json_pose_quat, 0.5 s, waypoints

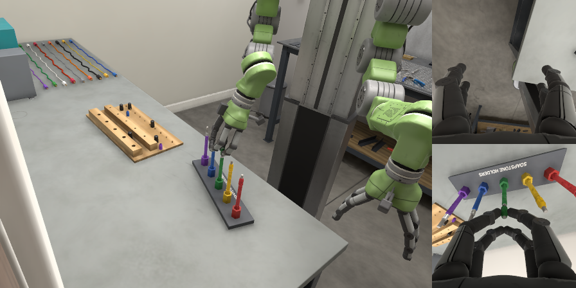R 445 -67 166, 27 -21 -94, 61 79 0, 7, tips 19 -11 147, 18 13 147, -18 5 146, -18 -6 146. L 451 377 178, 0 0 -100, 0 -100 0, 126, tips 18 74 147, 18 -74 147, -18 -74 147, -18 74 147. Base. Camera 1054 394 670, -67 -51 -54, -65 76 8
{"right": {"position": [0.445, -0.067, 0.166], "rotation": [0.166, 0.316, 0.932, -0.055], "gripper": 0.007, "thumb": [0.019, -0.011, 0.147], "index": [0.018, 0.013, 0.147], "middle": [-0.018, 0.005, 0.146], "ring": [-0.018, -0.006, 0.146]}, "left": {"position": [0.451, 0.377, 0.178], "rotation": [0.000, -1.000, 0.000, 0.001], "gripper": 0.126, "thumb": [0.018, 0.074, 0.147], "index": [0.018, -0.074, 0.147], "middle": [-0.018, -0.074, 0.147], "ring": [-0.018, 0.074, 0.147]}, "base": [0.000, 0.000, 0.000]}

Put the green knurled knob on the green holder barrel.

{"right": {"position": [0.445, -0.067, 0.159], "rotation": [0.167, 0.316, 0.932, -0.059], "gripper": 0.000, "thumb": [0.019, 0.000, 0.142], "index": [0.018, -0.004, 0.140], "middle": [-0.018, -0.009, 0.139], "ring": [-0.018, 0.006, 0.139]}, "left": {"position": [0.452, 0.376, 0.178], "rotation": [0.001, -1.000, 0.000, 0.001]}}
